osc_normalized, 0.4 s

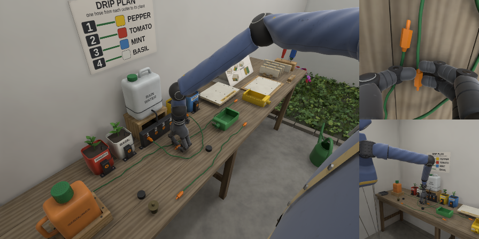R 775 -212 752, 0 0 -100, -99 -12 0, 5, tips 0 -17 158, 15 8 160, -15 14 159. Base. Camera 165 292 1566, 61 -51 -61, -65 -76 -2

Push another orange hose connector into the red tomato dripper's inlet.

[0.001, -0.005, 0.140, 0.000, 0.000, 0.000, 1.00, 0.000, -0.033, 0.033, 0.000, 0.029, 0.023, 0.000, 0.026, 0.023, 0.000, 0.000, 0.000]
